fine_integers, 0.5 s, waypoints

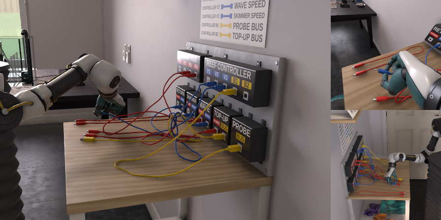R 420 -168 47, -14 47 -87, 96 28 -1, 1, tips 17 34 106, 19 56 108, 7 45 63, -11 43 56, -22 42 51. Base. Camera -236 -1115 373, 69 67 -26, 70 -72 1
42002,-16778,4664,-16212,-21568,-4133,148,1729,3415,10618,1851,5634,10787,675,4492,6295,-1050,4329,5569,-2206,4175,5111,0,0,0

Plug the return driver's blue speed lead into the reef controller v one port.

46909,-19505,11219,-21409,-15544,-6066,0,1729,4115,10218,2051,4834,10288,676,4443,6334,-1072,4363,5533,-2164,4175,5130,4,4,-4
